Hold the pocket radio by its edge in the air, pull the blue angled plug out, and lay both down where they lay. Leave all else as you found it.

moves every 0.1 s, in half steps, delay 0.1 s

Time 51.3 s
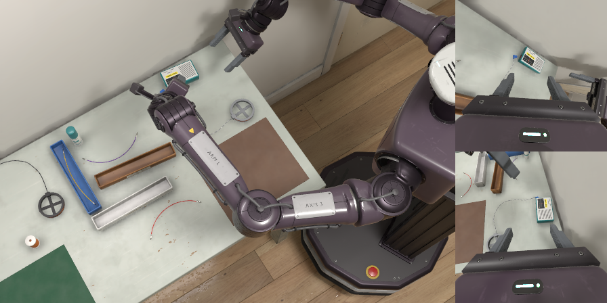C570 R494873455437571467454500589080e603856492 L464871429501576565557446563070e518821330

done
